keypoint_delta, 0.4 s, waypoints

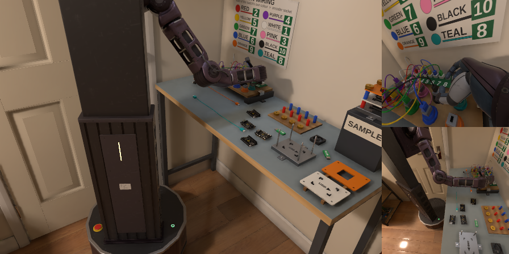R 295 541 1357, -43 56 71, 82 -8 56, 12, tips 16 22 90, 15 56 92, 5 37 56, -8 35 49, -17 34 45. Base. Camera 1446, 0 53 85, 100 -1 0

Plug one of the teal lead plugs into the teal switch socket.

R462440450510515493501512490t499500500i500501500m500499505r500500503l500499503 B500500500
